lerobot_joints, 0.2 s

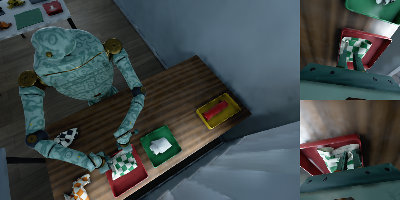R joints 90 20 -97 63 -113 75 112, 632 -111 34, 12 18 -98, -99 0 -12, 16. L joints 74 7 -55 70 86 -110 -7, 624 23 109, 21 -18 -96, 98 1 21, 19. Torso joints 256. Base. Camera 763 118 1005, -37 21 -91, 50 87 0
{"right_j1.pos": 90.0, "right_j2.pos": 19.9, "right_j3.pos": -97.0, "right_j4.pos": 62.8, "right_j5.pos": -112.9, "right_j6.pos": 75.1, "right_j7.pos": 111.5, "right_grip.pos": 15, "left_j1.pos": 74.3, "left_j2.pos": 7.0, "left_j3.pos": -55.2, "left_j4.pos": 69.6, "left_j5.pos": 85.7, "left_j6.pos": -109.8, "left_j7.pos": -6.8, "left_grip.pos": 18, "t1.pos": 255.7, "forward.pos": 0.0, "left.pos": 0.0, "turn_left.pos": 0.0}

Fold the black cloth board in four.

{"right_j1.pos": 91.3, "right_j2.pos": 22.2, "right_j3.pos": -97.0, "right_j4.pos": 65.9, "right_j5.pos": -112.9, "right_j6.pos": 76.0, "right_j7.pos": 111.8, "right_grip.pos": 15, "left_j1.pos": 74.3, "left_j2.pos": 7.0, "left_j3.pos": -55.2, "left_j4.pos": 69.6, "left_j5.pos": 85.7, "left_j6.pos": -109.8, "left_j7.pos": -6.7, "left_grip.pos": 18, "t1.pos": 255.7, "forward.pos": 0.0, "left.pos": 0.1, "turn_left.pos": 0.0}
